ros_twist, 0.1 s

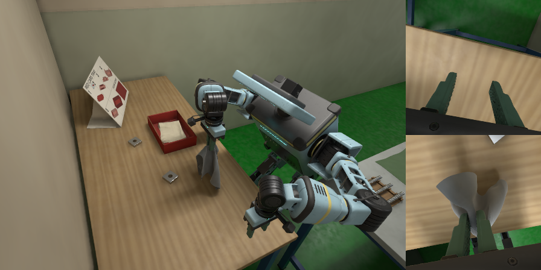R 532 -37 1039, 0 0 -100, -11 -99 0, 11. L 568 304 941, 0 0 -100, 99 -11 0, 49. Base. Camera 993 531 1688, -46 -62 -63, -83 55 6

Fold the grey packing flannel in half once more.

right_twist: {linear: {x: -0.001, y: -0.008, z: -0.003}, angular: {x: 0.00, y: 0.00, z: 0.00}}
right_gripper: {position: 0.006}
left_twist: {linear: {x: 0.000, y: 0.000, z: 0.000}, angular: {x: 0.00, y: 0.00, z: 0.00}}
left_gripper: {position: 0.049}
cmd_vel: {linear: {x: 0.000, y: 0.000}, angular: {z: 0.00}}
